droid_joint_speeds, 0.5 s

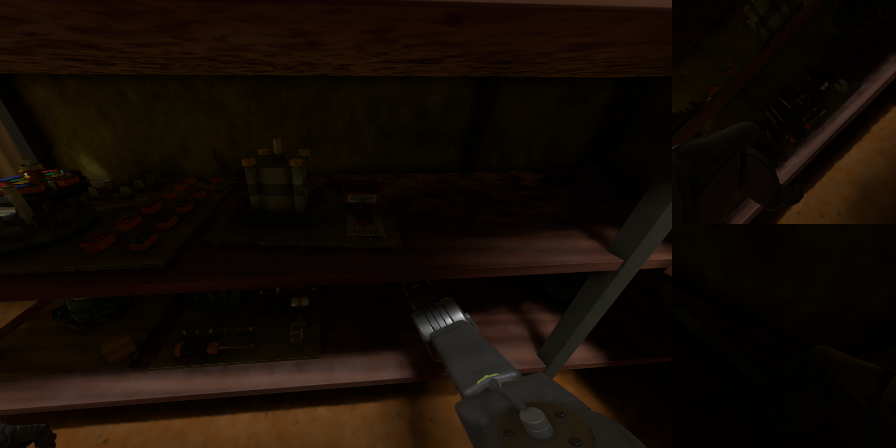R joints 43 37 -2 50 -1 -65 44, 594 -610 176, 6 -10 -99, 48 -87 11, 34, tips 12 17 105, 20 63 105, 5 63 105, -8 33 54, -18 33 48. L joints 125 80 -121 144 69 -47 39, 401 180 347, 14 -10 -98, -81 57 -18, 19, tips 13 -17 104, 13 -62 105, 6 -36 62, -8 -34 55, -18 -33 50. Torso joints 22. Base. Head -34 29. Camera 127 -52 719, 72 -50 -48, -57 -82 0

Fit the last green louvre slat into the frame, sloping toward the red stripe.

[0.21, 0.00, 0.00, -0.29, 0.12, -0.01, -0.22, 0.48, 0.000, 0.000, 0.000, 0.000, 0.000, 0.000, 0.000, 0.000, 0.000, 0.000, 0.000, 0.002, 0.002, -0.002, 0.003, 0.00, 0.00, 0.00, 0.00, 0.00, 0.00, 0.00, 0.75, 0.000, 0.000, 0.000, 0.000, 0.000, 0.000, 0.000, 0.000, 0.000, 0.000, 0.000, 0.000, 0.000, 0.000, 0.000, 0.000, 0.000, 0.000, 0.000, 0.00, 0.00]
